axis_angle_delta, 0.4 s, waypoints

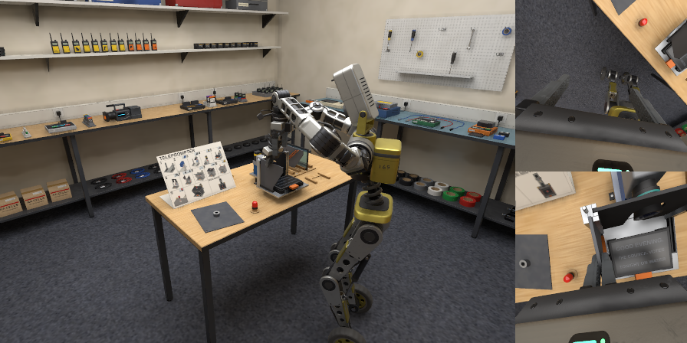R 530 -43 207, 30 -16 -94, -46 -89 0, 5. L 350 300 437, 0 0 -100, 0 -100 0, 110. Base. Camera -51 1502 874, 36 -85 -39, -92 -38 -1

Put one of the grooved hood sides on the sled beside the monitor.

right position: -0.1 0.0 -0.6; rotation: -0.79 0.56 -0.25 0.2; gripper: 0.0
left position: 0.0 0.0 0.0
base: 0.0 0.0 0.0
